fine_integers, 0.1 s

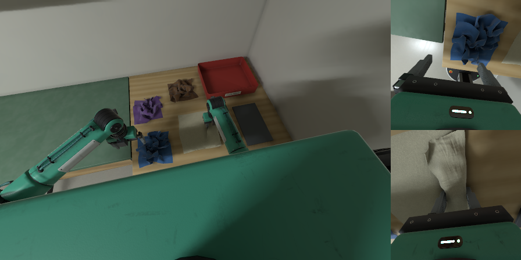R 542 -208 15, 0 0 -100, 0 -100 0, 46. L 450 224 160, 0 1 -100, 0 -100 -1, 110. Base. Head -12 62. Camera 117 -12 832, 45 -10 -89, -21 -98 0
54151,-20779,1452,-31392,39,-2,4575,44962,22431,15979,-31355,9,20,11000,0,0,0,-2152,10893

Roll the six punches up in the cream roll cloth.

54190,-20540,1527,-31412,39,2,4835,44962,22442,15982,-31348,9,19,11000,-1,23,0,-2152,10893
